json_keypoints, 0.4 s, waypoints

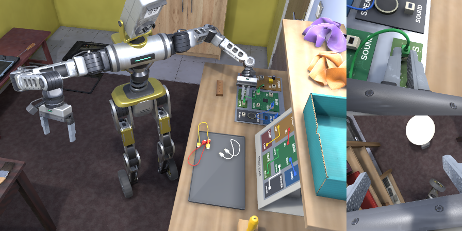R 395 -435 340, 27 -16 -95, -73 -68 -9, 110. L 242 534 39, 62 -44 -65, -58 -81 -1, 11. Base. Camera 1240 -351 1167, -65 29 -70, 41 91 0
{"right": {"points": [363.3, -416.2, 454.3, 442.9, -391.1, 346.3, 348.0, -479.2, 334.2]}, "left": {"points": [166.8, 586.9, 116.9, 232.7, 521.5, 39.3, 250.6, 546.6, 39.5]}, "base": [0.0, 0.0, 0.000]}

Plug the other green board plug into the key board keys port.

{"right": {"points": [364.9, -414.1, 454.7, 444.3, -389.2, 346.6, 349.4, -477.3, 334.8]}, "left": {"points": [167.8, 586.5, 117.3, 235.0, 526.3, 37.6, 246.7, 542.6, 37.6]}, "base": [0.0, 0.0, -0.001]}
